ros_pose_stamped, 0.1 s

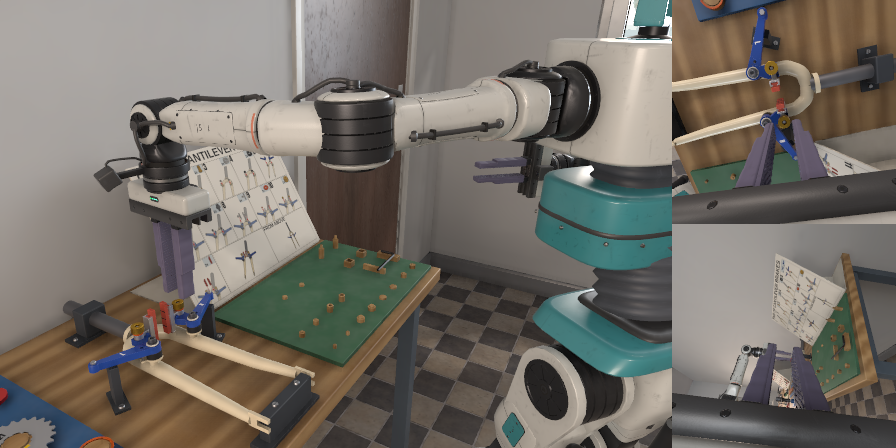R 390 51 198, 11 99 0, 0 0 -100, 22. L 193 742 125, 0 0 -100, 81 59 0, 24. Base. Camera -550 754 513, 87 -32 -37, -34 -94 1
right_pose: {position: {x: 0.3900, y: 0.0505, z: 0.1975}, orientation: {x: -0.706, y: 0.039, z: -0.042, w: 0.706}}
right_gripper: {position: 0.0219}
left_pose: {position: {x: 0.1934, y: 0.7415, z: 0.1247}, orientation: {x: 0.455, y: 0.890, z: 0.001, w: 0.000}}
left_gripper: {position: 0.0245}
base: {forward: 0.0000, left: 0.0000, turn_left: 0.000}

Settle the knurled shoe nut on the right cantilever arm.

right_pose: {position: {x: 0.3899, y: 0.0506, z: 0.1975}, orientation: {x: -0.706, y: 0.039, z: -0.042, w: 0.706}}
left_pose: {position: {x: 0.1842, y: 0.7409, z: 0.1557}, orientation: {x: 0.455, y: 0.891, z: 0.001, w: 0.000}}
